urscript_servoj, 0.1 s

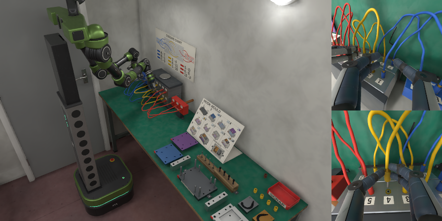R joints -34 30 64 -39 -107 -64, 586 27 994, 13 1 -99, -5 100 0, 8, tips 0 -12 145, 12 12 147, -12 14 147. L joints 4 13 98 -12 -106 -95, 553 209 1031, 8 -48 -87, 0 88 -48, 28, tips 0 23 145, 12 -22 146, -12 -22 146. Torso joints 793. Base. Camera -368 -1716 2150, 43 69 -57, 85 -53 -1
servoj([-0.5909, 0.5242, 1.1216, -0.6811, -1.8716, -1.1103]) # right
rq_move(239) # right
set_thumb([0.000, -0.012, 0.145]) # right
set_index([0.012, 0.012, 0.147]) # right
set_middle([-0.012, 0.014, 0.147]) # right
servoj([0.0678, 0.2221, 1.7074, -0.2031, -1.8477, -1.6540]) # left
rq_move(198) # left
set_thumb([0.000, 0.023, 0.145]) # left
set_index([0.012, -0.022, 0.146]) # left
set_middle([-0.012, -0.022, 0.146]) # left
set_torso([0.793])
set_base([0.000, 0.000, 0.0000])

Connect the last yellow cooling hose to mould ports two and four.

servoj([-0.5929, 0.5339, 1.0998, -0.6888, -1.8618, -1.1020]) # right
rq_move(255) # right
set_thumb([0.000, 0.009, 0.134]) # right
set_index([0.012, -0.006, 0.139]) # right
set_middle([-0.012, -0.005, 0.139]) # right
servoj([0.0674, 0.2216, 1.7080, -0.2041, -1.8482, -1.6544]) # left
set_base([0.000, 0.000, 0.0003])
